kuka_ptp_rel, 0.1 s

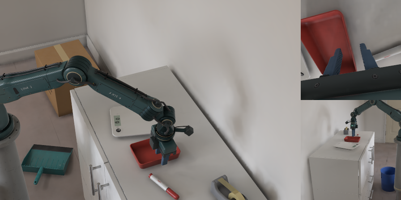R joints 33 60 64 -14 59 -22, 514 -291 848, 0 14 -99, 1 -99 -14, 40. Camera 20 -1357 2112, 30 70 -65, 92 -39 0

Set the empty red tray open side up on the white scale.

PTP_REL {A1 -0.08, A2 0.46, A3 0.11, A4 0.19, A5 -0.57, A6 -0.15}
